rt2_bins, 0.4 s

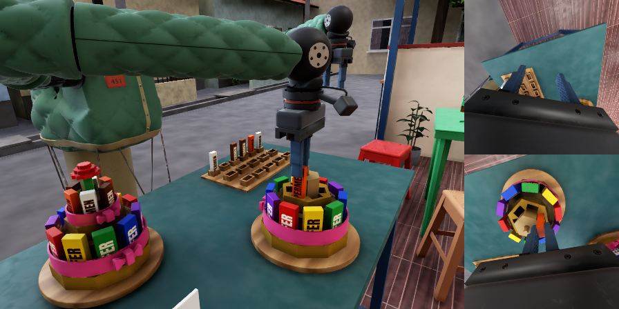R 862 -133 173, 0 1 -100, -4 -100 -1, 13. L 748 424 267, 0 0 -100, 85 -53 0, 62. Base. Camera 1057 -617 391, -56 76 -34, 81 58 -4

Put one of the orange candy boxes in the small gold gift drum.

0 128 128 124 128 128 128 235 128 128 128 128 128 128 111 128 128 128
